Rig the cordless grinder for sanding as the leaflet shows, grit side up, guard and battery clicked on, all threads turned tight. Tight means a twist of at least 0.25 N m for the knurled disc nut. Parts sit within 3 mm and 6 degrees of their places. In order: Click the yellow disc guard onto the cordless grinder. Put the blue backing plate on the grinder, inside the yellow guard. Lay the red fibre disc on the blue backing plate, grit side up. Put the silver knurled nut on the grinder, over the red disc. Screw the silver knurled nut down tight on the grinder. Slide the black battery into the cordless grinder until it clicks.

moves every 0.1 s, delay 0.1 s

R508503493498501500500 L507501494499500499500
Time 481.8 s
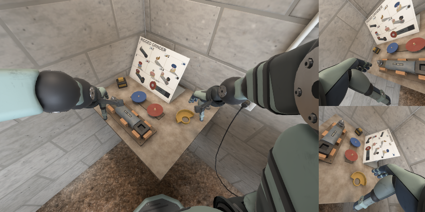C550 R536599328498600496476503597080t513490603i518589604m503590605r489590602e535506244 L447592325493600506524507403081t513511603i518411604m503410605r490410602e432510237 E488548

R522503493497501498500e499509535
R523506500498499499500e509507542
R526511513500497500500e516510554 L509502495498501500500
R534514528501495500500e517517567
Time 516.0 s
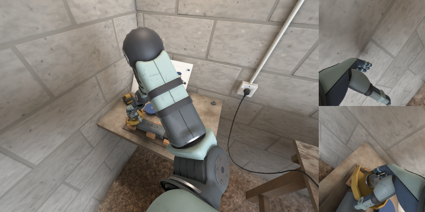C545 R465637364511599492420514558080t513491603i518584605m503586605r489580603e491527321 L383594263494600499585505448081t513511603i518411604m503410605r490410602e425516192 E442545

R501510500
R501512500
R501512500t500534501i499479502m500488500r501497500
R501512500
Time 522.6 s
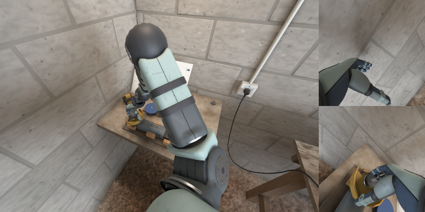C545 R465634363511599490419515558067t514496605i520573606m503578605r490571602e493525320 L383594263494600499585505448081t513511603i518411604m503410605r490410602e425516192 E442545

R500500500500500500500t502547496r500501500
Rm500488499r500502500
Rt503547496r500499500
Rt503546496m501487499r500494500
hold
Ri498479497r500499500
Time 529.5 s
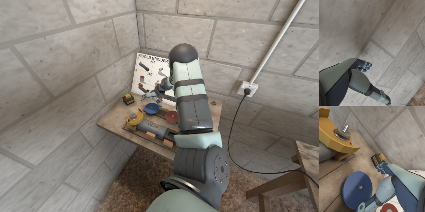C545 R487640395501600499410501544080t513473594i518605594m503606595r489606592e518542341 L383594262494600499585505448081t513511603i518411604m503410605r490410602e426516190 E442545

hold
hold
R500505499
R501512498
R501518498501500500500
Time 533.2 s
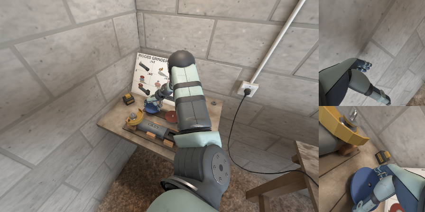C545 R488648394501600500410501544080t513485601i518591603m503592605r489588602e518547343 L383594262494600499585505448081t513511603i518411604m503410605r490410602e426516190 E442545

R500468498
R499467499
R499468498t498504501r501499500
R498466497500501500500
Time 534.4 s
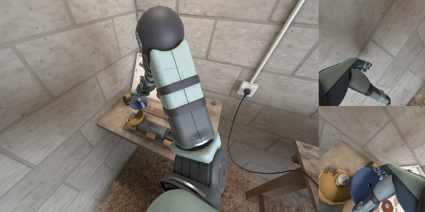C545 R468620374501600500440500580080t512484600i518591603m503591605r490588602e498518312 L383594263494600499585505448081t513511603i518411604m503410605r490410602e426516191 E442545

R490516487500508500500
R499511497
R501504500t499503501i500494502m501497500r500497501
hold
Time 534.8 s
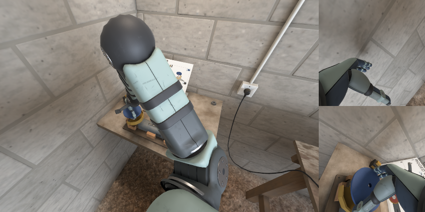C545 R462626366501600501453500588080t512484600i518591603m503591605r490588602e487520306 L383594263494600499585505448081t513511603i518411604m503410605r490410602e426516191 E442545

hold
R500499499500501500500i499495502r500499500
hold
R501499499
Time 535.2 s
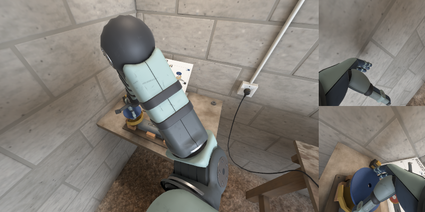C545 R462626366501600501454500589080t512484600i518590604m504591604r489587603e487520306 L383594263494600499585505448081t513511603i518411604m503410605r490410602e426516191 E442545

hold
R501499499
R500502500500500501500
R500505500500500502500
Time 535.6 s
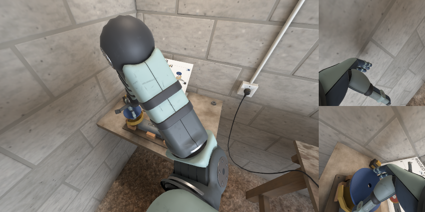C545 R462626366501600501454500589080t512484600i518590604m504591604r489587602e487520306 L383594263494600499585505448081t513511603i518411604m503410605r490410602e426516191 E442545

R500508500
R500508500
R500507499
R501506499t500504501r500498501
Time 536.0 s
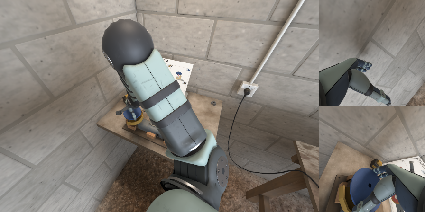C545 R461629367499600500454499589080t512484600i518590604m504591604r489587602e486522308 L383594263494600499585505448081t513511603i518411604m503410605r490410602e426516191 E442545

R501505499
R501504499
hold
Rr501500500
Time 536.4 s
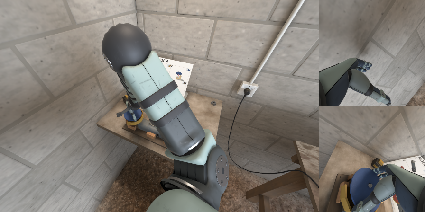C545 R462631367499600500454499589080t513484600i518590604m504591604r489587603e485524310 L383594263494600499585505448081t513511603i518411604m503410605r490410602e426516191 E442545

hold
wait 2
Rt500502501i500498501m500499501
R500498499t500499500i500501500m500499500
Rm500501500r500501500
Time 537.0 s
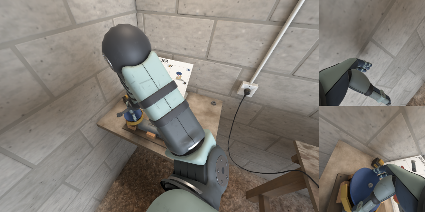C545 R462632367499600500454499589080t513484600i518591604m504591605r490588603e485524310 L383594263494600499585505448081t513511603i518411604m503410605r490410602e426516191 E442545

R501496499t500499499m500501499
R502490499i500502499m500502499r500502499
R504483500500502500500t498497498i500507496m500506496r500507496
R513475502500508499500t500493496i500511493m500509494r500511494
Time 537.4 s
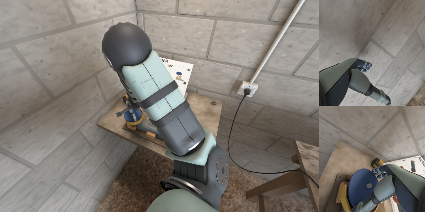C545 R462630367499600500454499589080t513482599i518590604m504592604r490589603e486523309 L383594263494600499585505448081t513511603i518411604m503410605r490410602e426516191 E442545

R527472505499516497500t500492495i500513492m500510494r500511493
R542479508498527496500t500495496i500509493m500507496r500509494
R554491511498535495500t500499499
R560498513498538494500
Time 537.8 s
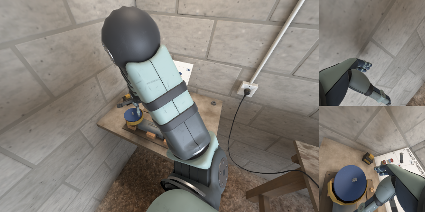C545 R472620369502600499475502597080t512474595i518601598m504602598r490601595e490517302 L383594263494600499585505448081t513511603i518411604m503410605r490410602e426516191 E442545

R561500514498539494500t501501501
R561500514498539494500
R562501514498539494500
R558506513498536494500
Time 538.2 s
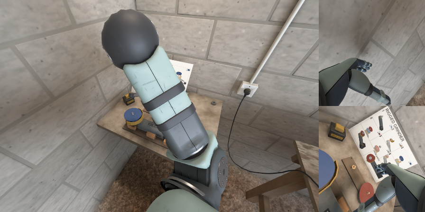C545 R497620374508599493531504595080t513475595i518603595m503603597r490603593e489519305 L383594263494600499585505448081t513511603i518411604m503410605r490410602e426516191 E442545

R551514511498532495500
R537524507498524496500
R525533504499516497500
R512537501500508499500
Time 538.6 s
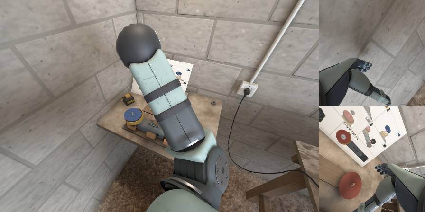C545 R518626379510598485570504571080t513476595i518603595m503603597r490603593e490526317 L383594263494600499585505448081t513511603i518411604m503410605r490410602e425516191 E442545

R505536500
R501528499
R500521498500500500500
R500511498
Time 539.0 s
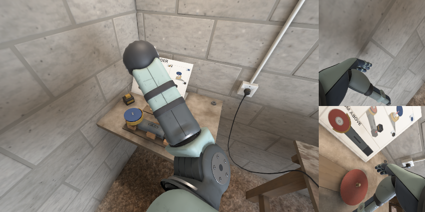C545 R521640380510598485575503566080t513476595i518603595m503603597r490603593e489536326 L383594263494600499585505448081t513511603i518411604m503410605r490410602e426516191 E442545

hold
hold
hold
hold
R500505499
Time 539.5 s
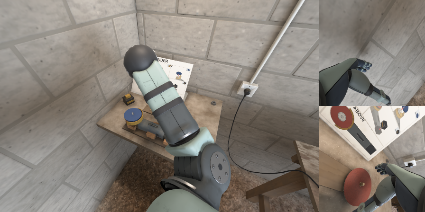C545 R521643380510598484575503566080t513476595i518603595m503603597r490603593e488538328 L383594263494600499585505448081t513511603i518411604m503410605r490410602e426516191 E442545

R499512498501500500500
R500519498
R500522498
R500519499
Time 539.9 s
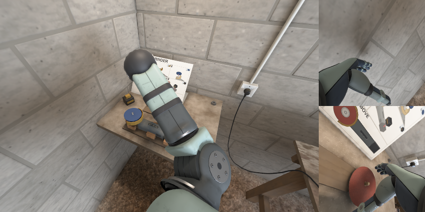C545 R521649379510598485575502566080t513476595i518603595m503603597r490603593e487542330 L383594263494600499585505448081t513511603i518411604m503410605r490410602e426516191 E442545

R500512499
R500505498
hold
hold
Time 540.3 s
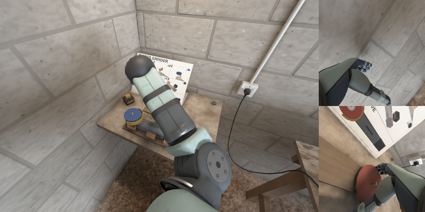C545 R521654379510598485575502566080t513476595i518603595m503603597r490603593e487547332 L383594263494600499585505448081t513511603i518411604m503410605r490410602e426516191 E442545

R501499499
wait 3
Rt500504502i500498502m500496503r500498502
Rt500505503i500496503m500495504r500496503
Rm500494504r500496503
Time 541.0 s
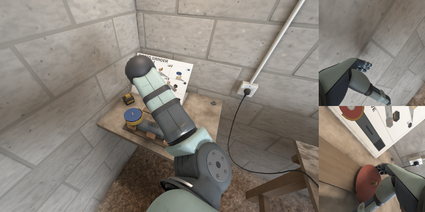C545 R521654379510598485575502566080t513476596i518603596m503603598r490603594e487547332 L383594263494600499585505448081t513511603i518411604m503410605r490410602e426516191 E442545

Ri500495504m500494504r500495503
Ri500495503m500494503r500496503
Rt500501501i500494504m500494503r500496503
Rt500503501i500493504m500494502r500496503
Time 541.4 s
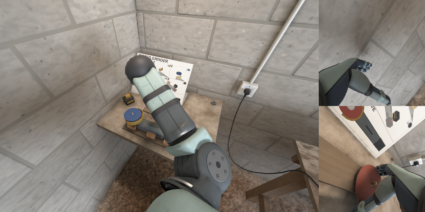C545 R521654379510598485575502566080t513481599i518597600m504595603r490598598e487547332 L383594263494600499585505448081t513511603i518411604m503410605r490410602e426516191 E442545

Rt500503502i500498501m500495502r500495503
Rt500499499i500499500m500495501r500494503
Rt500503501i500492503m500501500r500492502
Rt500508503i500490504m500501500
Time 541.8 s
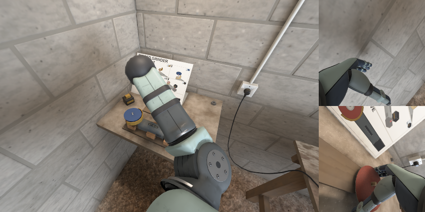C545 R521654380510598485575502566080t513481599i518596601m504590605r490592601e487546332 L383594263494600499585505448081t513511603i518411604m503410605r490410602e426516191 E442545

Ri500492503
Rm500498500r499500500
Rt500504501m500497500r500499500
Ri499493503
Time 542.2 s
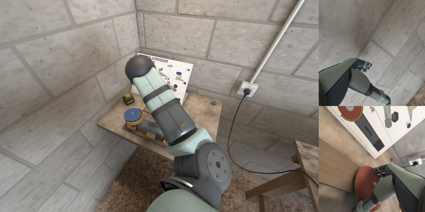C545 R521653380510598486575502566080t513484600i518594602m504591605r490587602e487546332 L383594263494600499585505448081t513511603i518411604m503410605r490410602e426516191 E442545

hold
hold
Rt500502500i500497501m500499500
Rt500499500i501500500m500501500r500500501
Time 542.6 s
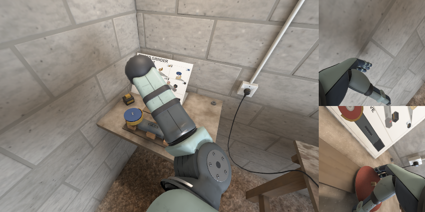C545 R521654380510598485575502566080t513484600i518594602m504590605r490587602e487546332 L383594263494600499585505448081t513511603i518411604m503410605r490410602e426516191 E442545

Rr500501500
Rt500499500i500501500r500501500
Rt500499499i500501499m500501499r500501500
Rt499499499i500501499m500502498r500502500
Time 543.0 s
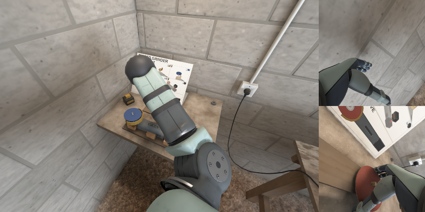C545 R521654380510598485575502566080t513482600i518596602m504592604r489588602e487546332 L383594263494600499585505448081t513511603i518411604m503410605r490410602e426516191 E442545

Rt500496497i500505497m500506496r500505498
Rt500492495i500510492m500511493r500511494
Rt498493495i500507494r500512492
Rt500496497i500503497r500510493
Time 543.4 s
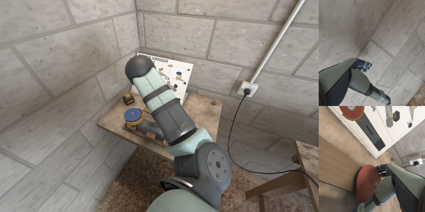C545 R521654379510598485575502566080t512478597i518601598m504598600r489594600e487547332 L383594263494600499585505448081t513511603i518411604m503410605r490410602e426516191 E442545

Rt501500500
hold
hold
hold
hold
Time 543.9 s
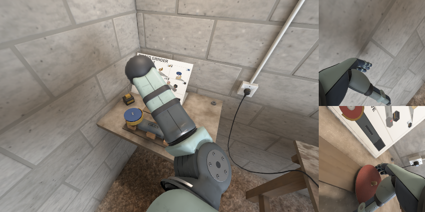C545 R521654379510598485575502566080t513475595i518604595m503604597r489604593e487547332 L383594263494600499585505448081t513511603i518411604m503410605r490410602e426516191 E442545

R500499498
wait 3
R500499499t500503502i499496502m500496502r500497502
Rt500505503i499495503m500495503r500496503
Ri500496503m500495503r500496503
Rt500503502i500497503m500496503r500496503
Ri500496503m500496503r500495503
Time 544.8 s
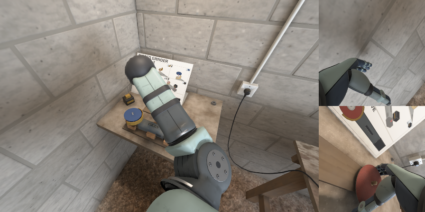C545 R521654379510598485575502566080t513479597i517599598m504599599r489601596e487547332 L383594263494600499585505448081t513511603i518411604m503410605r490410602e426516191 E442545

Rt500501501i500494503m500496503r500495503
Rt500503501i500493504m500495503r500495503
Rt500503502i500499501m500495503r500496503
Rt500503502i500501500m500495503r500496503
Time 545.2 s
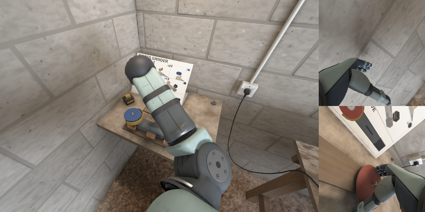C545 R521654379510598485575502566080t513482599i518595601m504594603r489595599e487547332 L383594263494600499585505448081t513511603i518411604m503410605r490410602e426516191 E442545

Rt500498499i500500499m500495501r500495502
Rt500502500i500493503m500499500r500494501
Rt500506502i500491504m500499500
Rm500498500
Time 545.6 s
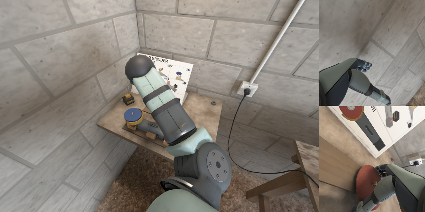C545 R521654379510598485575502566080t513482599i518595601m504591605r490589602e487547332 L383594263494600499585505448081t513511603i518411604m503410605r490410602e426516191 E442545

hold
hold
Rr500498501
Rt499502500
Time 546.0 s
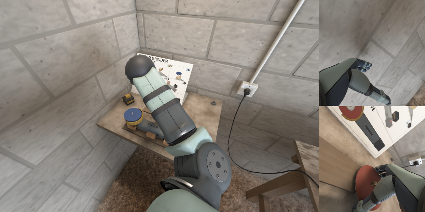C545 R521654379510598485575502566080t513485601i518595602m504591604r489588602e487546332 L383594263494600499585505448081t513511603i518411604m503410605r490410602e426516191 E442545

Rt500501500i500496501m500499500r500499500
Rt501500500i500500501m500500501r500500499
Rt500499500i500501500m500501500r500501500
Ri500501499m500501499r500501500
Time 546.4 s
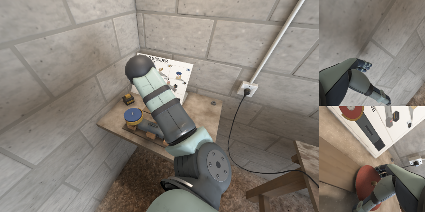C545 R521654379510598485575502566080t513485601i518595601m504592604r489588602e486547332 L383594263494600499585505448081t513511603i518411604m503410605r490410602e426516191 E442545

Rt500499499r500501500
Rt500498499i500499500m500501499r500501500
Rt500495497i500504496m500506496r500505498
Rt500491494i500509492m500511493r500512494
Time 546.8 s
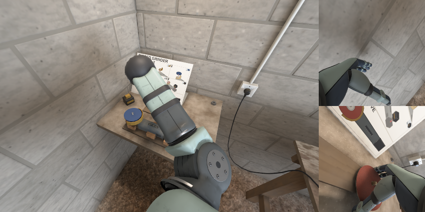C545 R521654379510598485575502566080t513483600i518597601m504593603r489590602e486546332 L383594263494600499585505448081t513511603i518411604m503410605r490410602e426516191 E442545

Rt498491493i500508491r500513492
Rt500496497i500504497
Rt500501500i500500501m500501499
Ri500498502
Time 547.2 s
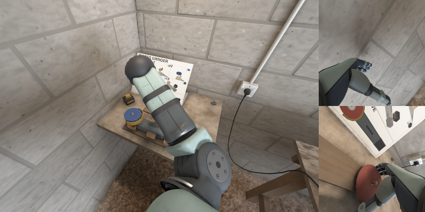C545 R521654379510598485575502566080t512474593i518605593m503604597r489603595e487547332 L383594263494600499585505448081t513511603i518411604m503410605r490410602e426516191 E442545

hold
Rt501500500r501500500
hold
hold
hold
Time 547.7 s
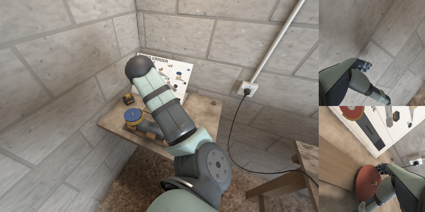C545 R521654379510598485575502566080t513476595i518603595m503603597r490604593e487547332 L383594263494600499585505448081t513511603i518411604m503410605r490410602e426516191 E442545

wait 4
Rt500502501i500498502m500497502r500497503
Rt500503502i500496503m500496503r500495504
Ri500496503m500496503r500494504
Rt500502502i500495503m500496503r500493504
Rt500502502i500495503m500495503r500494503
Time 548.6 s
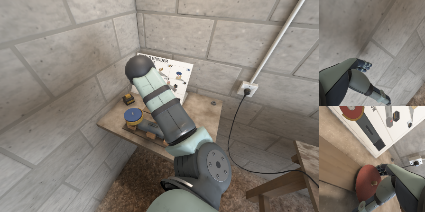C545 R521654379510598485575502566080t513479597i518599598m504599600r490599598e487547332 L383594263494600499585505448081t513511603i518411604m503410605r490410602e426516191 E442545

Rt500502502i500496503m500495503r500494503
Rt500504502i500496503m500495503r500495503
Rt500504502i500501499m500495503r500495502
Rt500504502m500495503r500495501
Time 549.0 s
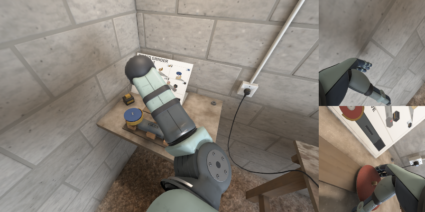C545 R521654379510598485575502566080t513482599i518596601m504593603r490591602e487547332 L383594263494600499585505448081t513511603i518411604m503410605r490410602e426516191 E442545

Rt500499499m500495501r500495500
Rt500502500i500496502m500499499r500499500
Rt500506502i500493504m500499500r500499500
Ri500494503
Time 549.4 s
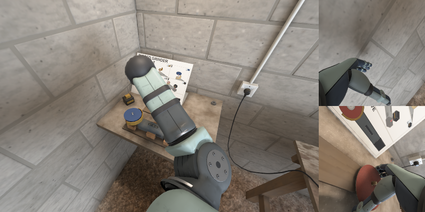C545 R521654379510598485575502566080t513484600i518595600m504591604r490588602e486547332 L383594263494600499585505448081t513511603i518411604m503410605r490410602e426516191 E442545

Ri500495502m500498501r500498501
hold
Rm500497500r500497501
Rr500498501
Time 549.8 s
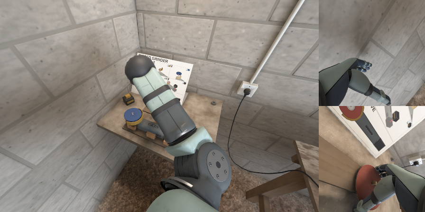C545 R521654379510598485575502566080t513487601i518595601m504591605r489588602e487547332 L383594263494600499585505448081t513511603i518411604m503410605r490410602e426516191 E442545

R500496499
R500490499
R501482500
R501474499t499502500r501499500
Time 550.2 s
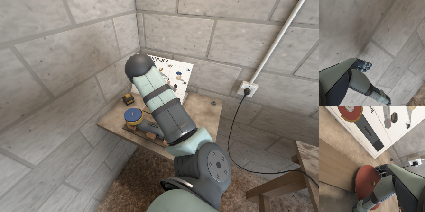C545 R521652379510598485575503566080t513487601i518595601m504591604r489588602e487545331 L383594263494600499585505448081t513511603i518411604m503410605r490410602e426516191 E442545

R500470498
R501468498500500499500
R500469499e499482485
R500469499e500482484
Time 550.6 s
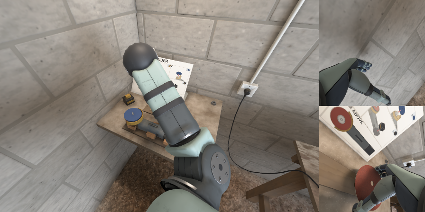C545 R521640379510598485575502566080t513486601i518594601m504590604r490588602e488537327 L383594263494600499585505448081t513511603i518411604m503410605r490410602e426516191 E442545

R497468498500501500500e500482483
R493465497501504500500
R482467495502509499500
R468472492502514497500
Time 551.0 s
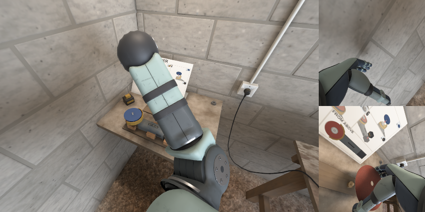C545 R519626379510598486578501563080t513486601i518594601m504590604r490588602e488529319 L383594263494600499585505448081t513511603i518411604m503410605r490410602e426516191 E442545

R454480489503520496500t498502501m500498501r500498500
R444490487504524496500
R439497486504527496500
R438500485504528496500
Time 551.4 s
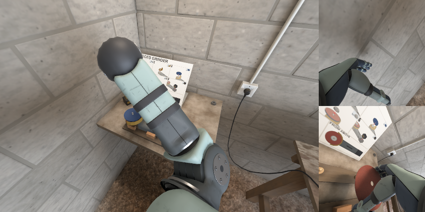C545 R498619375511599488593494537080t512486601i518594601m504590605r490587602e480530312 L383594263494600499585505448081t513511603i518411604m503410605r490410602e426516191 E442545

R439500485504528496500
R439500486504527496500
R446505487504524496500
R457515489503519497500
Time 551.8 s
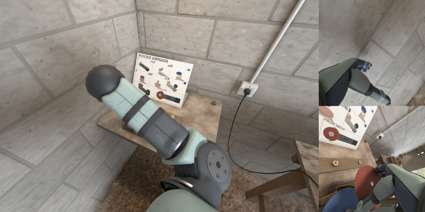C545 R473620369512599490599487498080t512486601i518594601m504590605r489587602e469544312 L383594263494600499585505448081t513511603i518411604m503410605r490410602e426516191 E442545

R473520492502512499500
R489520497501506500500
R499513499
R502506499
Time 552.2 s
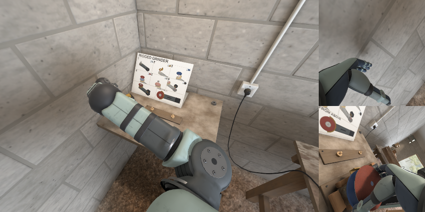C545 R463628367513599491597485482080t512486601i518594601m504590605r489587602e464558314 L384594262494600499585505448081t513511603i518411604m503410605r490410602e426516191 E442545

hold
hold
Rt500503500i499496501
hold
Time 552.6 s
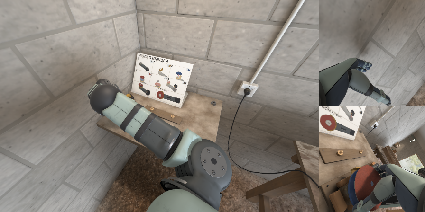C545 R463629367513599491597486482080t512486601i518594601m504590605r489587602e464560314 L383594263494600499585505448081t513511603i518411604m503410605r490410602e426516191 E442545

hold
hold
hold
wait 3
R502502498499500497500
